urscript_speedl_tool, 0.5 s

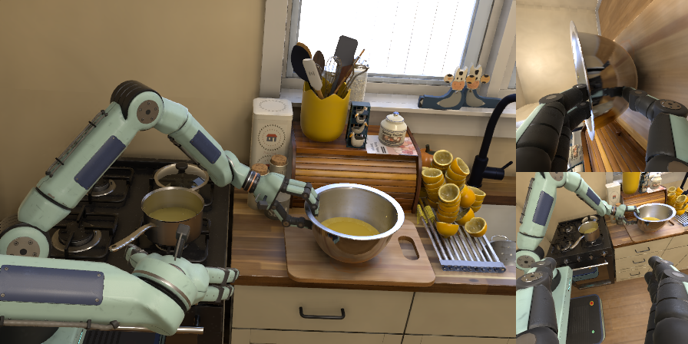R -93 678 802, 1 53 85, 97 21 -14, 152, tips 0 -92 177, 15 90 178, -15 90 178. L 213 929 1365, 92 33 -20, -32 94 7, 31, tips 0 46 177, 15 -7 170, -15 -6 169. Camera 1060, 3 51 86, 100 -6 0

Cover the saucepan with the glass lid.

speedl(in_tool([0.000, 0.000, 0.000, 0.00, 0.00, 0.00]), a=5) # right
rq_move(0) # right
set_thumb([0.000, 0.000, 0.000]) # right
set_index([0.000, 0.000, 0.000]) # right
set_middle([0.000, 0.000, 0.000]) # right
speedl(in_tool([0.002, 0.004, 0.003, -0.08, 0.00, 0.00]), a=5) # left
rq_move(124) # left
set_thumb([0.000, 0.023, -0.002]) # left
set_index([0.000, -0.033, 0.007]) # left
set_middle([0.000, -0.034, 0.007]) # left
